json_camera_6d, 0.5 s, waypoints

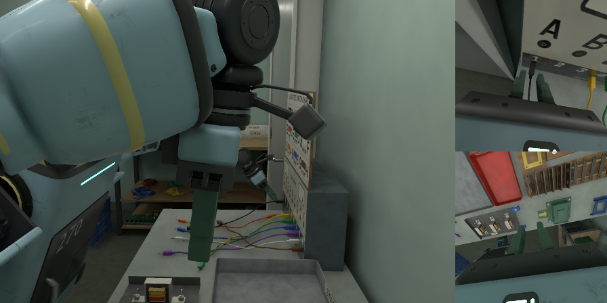R -26 89 343, -12 97 21, -4 20 -98, 25. L 182 178 1355, 62 77 13, -2 18 -98, 23. Base. Camera 508, 0 -98 -19
{"right": {"position": [-0.026, 0.089, 0.343], "rotation": [0.992, 0.128, -0.013, -0.039, 0.202, -0.979], "gripper": 0.025}, "left": {"position": [0.182, 0.178, 1.355], "rotation": [0.784, -0.607, -0.128, -0.020, 0.181, -0.983], "gripper": 0.023}, "base": [0.000, 0.000, 0.000]}

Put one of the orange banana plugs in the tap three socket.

{"right": {"position": [-0.026, 0.089, 0.343], "rotation": [0.992, 0.128, -0.014, -0.039, 0.202, -0.979], "gripper": 0.025}, "left": {"position": [0.150, 0.183, 1.310], "rotation": [0.816, -0.564, 0.129, 0.271, 0.176, -0.947], "gripper": 0.025}, "base": [0.000, 0.000, 0.000]}
